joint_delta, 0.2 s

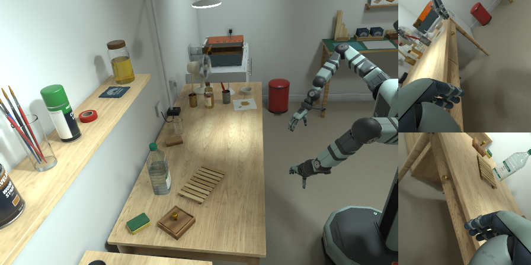R joints 134 54 22 124 17 10 -71, 451 -225 894, 0 0 -100, 82 57 0, 81, tips 12 -11 103, 18 89 104, 4 90 105, -10 90 102. L joints 118 31 11 102 -18 -15 -87, 482 168 843, 3 -7 -100, -34 94 -8, 81, tips 12 10 103, 18 -89 104, 3 -89 105, -11 -90 102. Torso joints 727. Base. Camera 672 1285 1858, 21 -81 -54, -98 -18 -10

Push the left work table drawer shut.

done
